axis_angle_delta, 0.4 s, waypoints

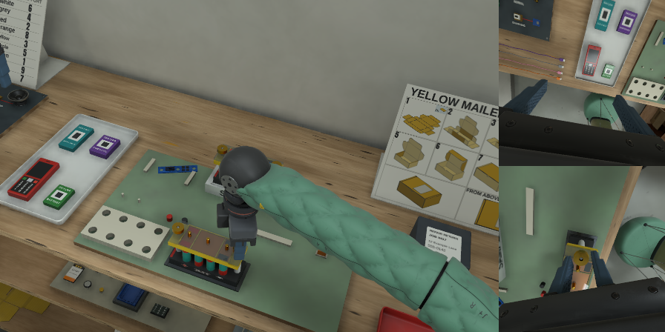R 676 -129 920, 0 0 -100, -91 -42 0, 31. L 748 477 1112, 0 0 -100, 0 -100 0, 110. Camera 122 -286 1689, 70 19 -69, 33 -94 7

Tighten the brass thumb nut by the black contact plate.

right position: 0.0 0.0 0.0; rotation: 0.00 0.01 1.00 15.3; gripper: 1.8
left position: 0.0 0.0 0.0
